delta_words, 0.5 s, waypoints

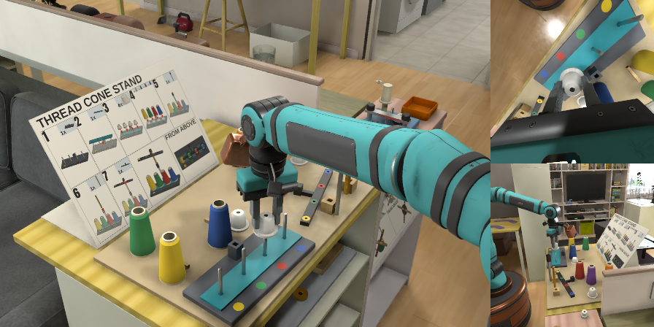R 44 692 886, 0 100 0, -94 0 -34, 34. Camera 820, 0 53 85, 100 0 0

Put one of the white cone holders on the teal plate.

R down 58 tipaway 0 close 10
